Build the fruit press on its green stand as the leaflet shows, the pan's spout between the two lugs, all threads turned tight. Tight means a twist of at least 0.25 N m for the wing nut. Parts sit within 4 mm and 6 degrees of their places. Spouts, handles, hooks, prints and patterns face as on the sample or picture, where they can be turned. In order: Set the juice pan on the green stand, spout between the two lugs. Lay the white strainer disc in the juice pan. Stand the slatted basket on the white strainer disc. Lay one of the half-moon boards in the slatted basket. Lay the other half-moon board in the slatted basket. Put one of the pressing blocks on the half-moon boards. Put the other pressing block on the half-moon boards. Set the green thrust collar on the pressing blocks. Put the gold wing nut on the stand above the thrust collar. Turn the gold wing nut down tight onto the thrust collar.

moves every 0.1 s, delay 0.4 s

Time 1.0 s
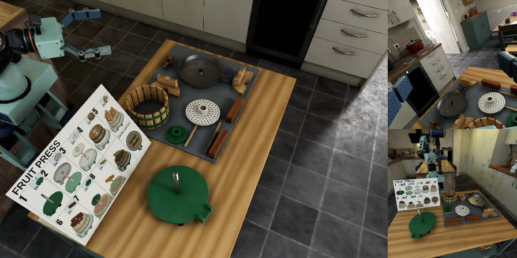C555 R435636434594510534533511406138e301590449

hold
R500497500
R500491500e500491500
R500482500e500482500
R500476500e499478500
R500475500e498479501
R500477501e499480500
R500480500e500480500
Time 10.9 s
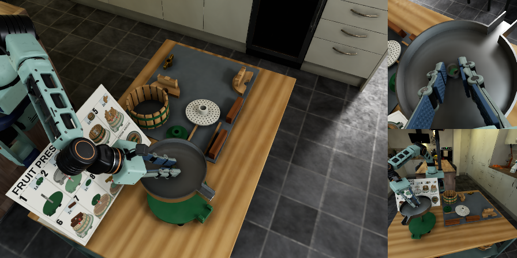C555 R481690353567569528537501407024e388616403

R499510500
R499515500
R500525500
R500534501
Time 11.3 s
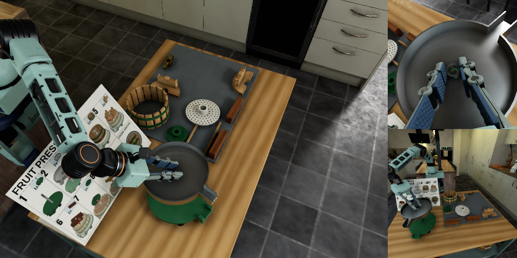C555 R483694352568569527537500407024e389618403

R500542500
R500545500e508525494
R500543500
R500536501
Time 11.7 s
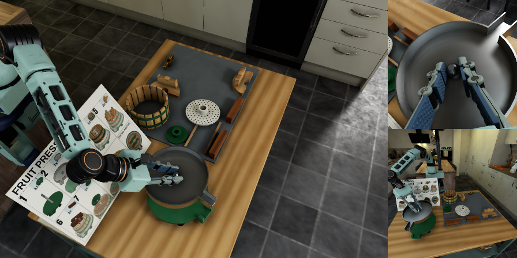C555 R483703352568569527537500407024e390621401

R499525500499500500500
R499517500
R500512500
R500510500
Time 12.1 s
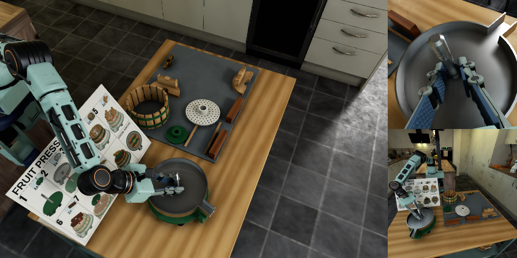C555 R483722352568568527537500407024e392632398

R499505500
R499501500
hold
hold
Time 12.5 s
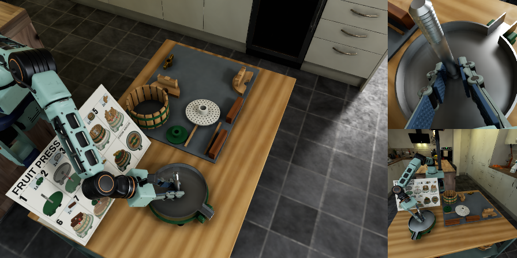C555 R483730352567569527537499407024e393637397

R500502500500499500520
hold
hold
R499502501500500501500
hold
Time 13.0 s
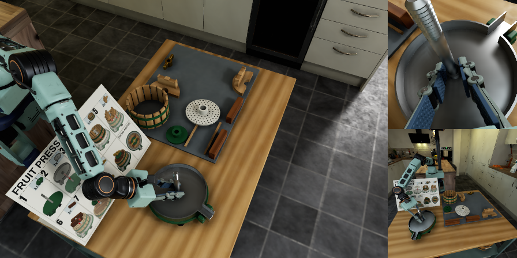C555 R483731352568569527537499407024e393638396

hold
hold
hold
R495495499
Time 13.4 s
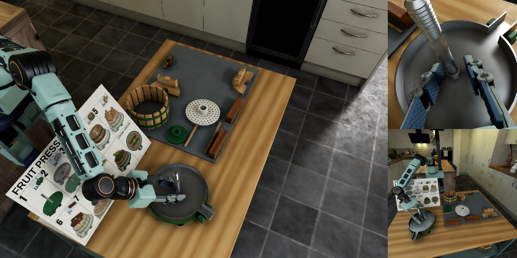C555 R483731352568569527538499407043e393638396

R490486497
R483473493
R478465492500500500500
R479466498
R485471509e494471512
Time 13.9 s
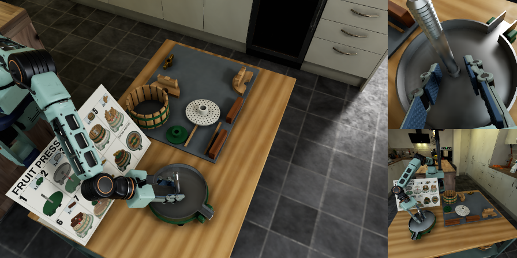C555 R482730352567569527538500407043e393638396

R495480528500497500500e500474521
R503487546500495500500
R510495558500494500500
R515500563500493500516
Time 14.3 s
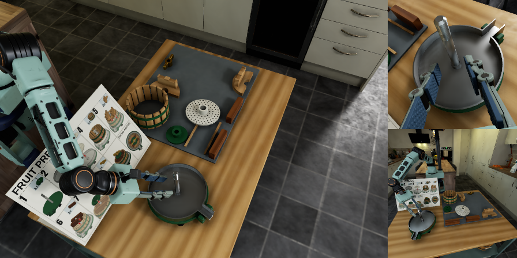C555 R473716350568569527537499407044e389625397

R517504564500492500500
R518506565499491500500e509493528
R518507564499492500500e510496528
R519508565500492500500e509498526
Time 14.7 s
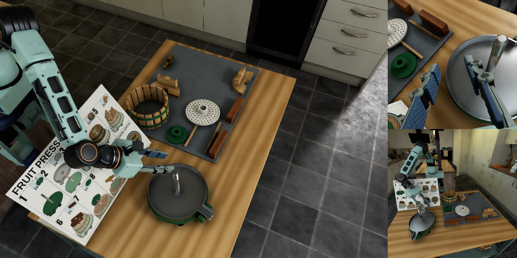C555 R475711371566569531544498410044e389614408

R520510563500492499500e509502524
R520512560499492499500e511505523
R522514558500493500500
R521515549500494500500
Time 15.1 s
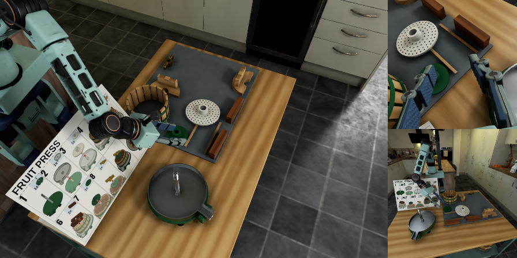C555 R483714400562569538554497416060e392609420

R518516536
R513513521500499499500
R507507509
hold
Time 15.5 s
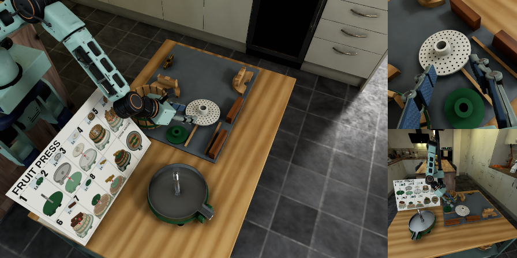C555 R491718423558569544562497422060e397612430

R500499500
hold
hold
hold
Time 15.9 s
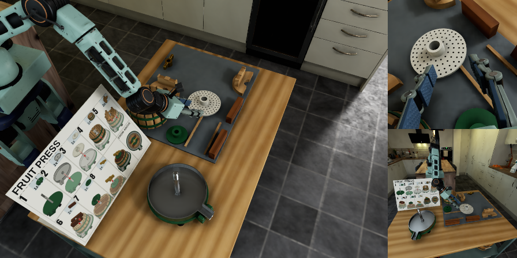C555 R497724434557568545565496424060e401616434

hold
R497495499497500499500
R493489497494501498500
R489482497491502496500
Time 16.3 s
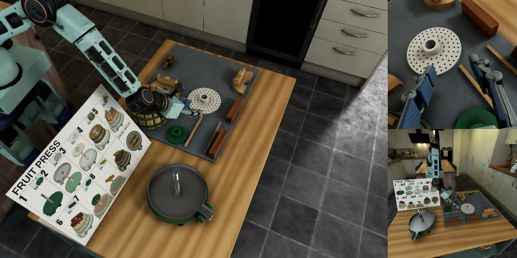C555 R497724434557568545565496424060e400616434

R488480496489502495500
R494486499490502496500
R501495502492502497500
R506505504495501498500
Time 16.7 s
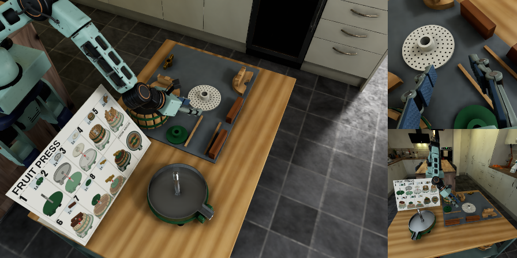C555 R495721433559569542564492424060e399613435

R509508504e506508506
R506507502
hold
hold
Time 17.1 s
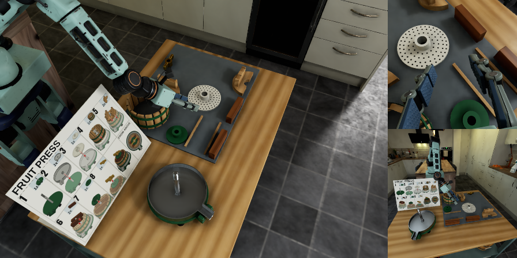C555 R493716433565571529560476424060e393604440

hold
R499496498501502502500
R498491495503504505500
R497486493506506507500
